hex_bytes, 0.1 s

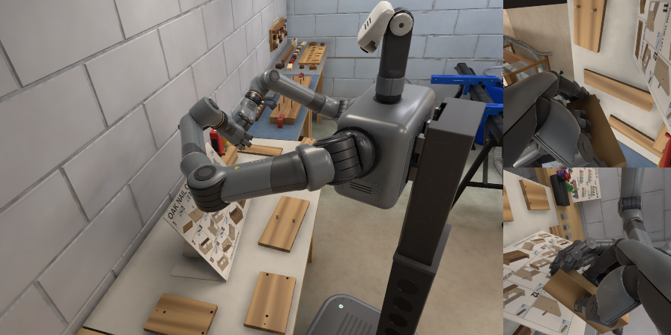R -107 595 1083, -64 74 -18, 5 -19 -98, 9, tips 17 31 123, 24 57 124, 6 56 125, -13 55 121. L -121 596 1078, -6 50 86, -77 -58 29, 96, tips 17 17 120, 29 -104 124, 6 -111 124, -17 -101 121. Base. Camera 892, -5 57 82, 100 8 0

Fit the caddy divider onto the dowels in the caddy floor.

800800800800800800FFF8008008008008008008008008008008008008008008008008008000008068137F98008008008007D77F38077F47FA800800800
